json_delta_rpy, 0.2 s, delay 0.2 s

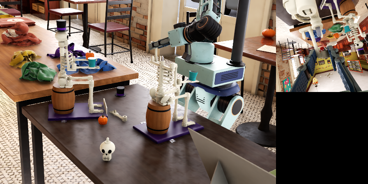R 412 129 368, 6 -91 -42, 100 6 0, 34. Base. Camera 1372 1299 741, -56 -75 -36, -81 58 4

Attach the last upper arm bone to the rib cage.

{"arm": {"position": {"x": 0.3, "y": -0.1, "z": 0.2}, "grip": 0.23}}
